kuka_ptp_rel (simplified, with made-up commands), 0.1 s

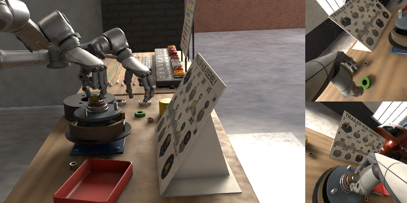R joints 116 40 -93 117 82 -89 126, 593 4 167, 0 0 -100, 90 -44 0, 14, tips 15 28 134, 17 71 135, 6 47 79, -11 44 70. L joints 60 62 -44 105 71 -70 24, 710 256 79, -1 0 -100, -87 49 0, 54, tips 13 -15 134, 26 -86 136, 7 -86 135, -11 -43 71. Torso joints 544. Base. Camera 789 -1104 487, -2 95 -30, 100 1 -4

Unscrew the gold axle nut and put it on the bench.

R: PTP_REL {A1 -1.26, A2 2.95, A3 0.12, A4 1.55, A5 -3.06, A6 6.69, A7 -10.40}
R: GRIP(0.0)
R: SET_index({index_x 0.4, index_y -1.2, index_z -0.2})
R: SET_ring({ring_x 0.0, ring_y -0.1, ring_z -1.5})
L: PTP_REL {A1 0.02, A2 0.06, A3 0.06, A4 -0.03, A5 0.12, A6 -0.01, A7 -0.07}
L: GRIP(54.2)
SET_torso({t1 -0.8})
